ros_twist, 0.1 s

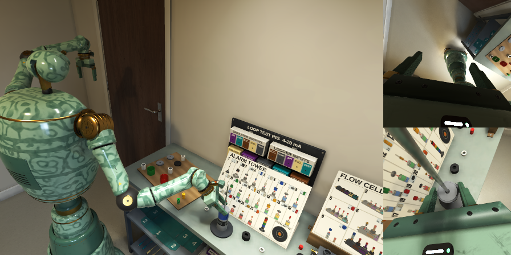R 210 -762 137, 18 -64 -74, -96 -28 0, 49. L 518 287 507, 0 0 -100, 0 -100 0, 110. Base. Camera -561 -900 943, 82 34 -46, 40 -91 4

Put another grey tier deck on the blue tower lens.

right_twist: {linear: {x: 0.002, y: -0.003, z: -0.007}, angular: {x: 0.05, y: 0.02, z: 0.00}}
right_gripper: {position: 0.064}
left_twist: {linear: {x: 0.000, y: 0.000, z: 0.000}, angular: {x: 0.00, y: 0.00, z: 0.00}}
left_gripper: {position: 0.110}
cmd_vel: {linear: {x: 0.000, y: 0.000}, angular: {z: 0.00}}
